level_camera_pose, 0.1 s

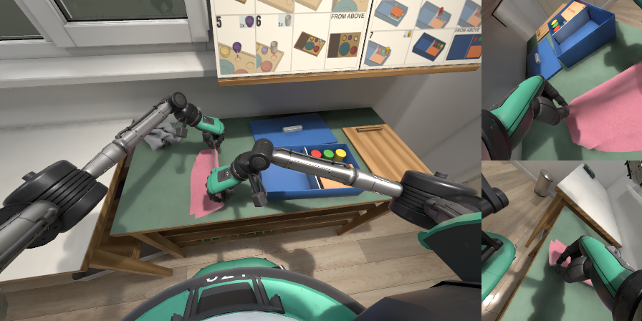R -54 507 222, -2 100 0, -99 -2 -11, 0, tips 17 41 123, 19 54 125, 6 45 63, -10 43 56, -22 42 51. L -86 506 438, 1 100 -1, -98 1 -17, 0, tips 15 -33 124, 17 -46 124, 6 -45 63, -10 -43 56, -22 -42 51. Base. Head -8 49. Camera 568, 1 81 59, 100 -1 0
R487627306498600500401498489000t500500500i500500500m500500500r500500500l500500500 L478627359501600499402501483000t500500500i500500500m500500500r500500500l500500500 B500500500 E500500

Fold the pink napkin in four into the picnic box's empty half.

R492631306498600500401498489000t500516493i501484493 L484631360501600500402501483000t503481494i504518491l501501500 E499499
